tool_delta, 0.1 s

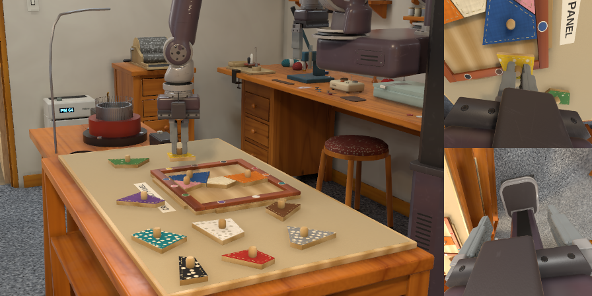R 253 178 1737, 0 100 0, 77 0 63, 94. L -98 357 1351, 0 100 0, -100 0 -6, 13. Base. Camera 1281, 0 26 97, 100 0 0

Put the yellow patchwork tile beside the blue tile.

R500500500500500500500 L511506510500500481487 B500500500
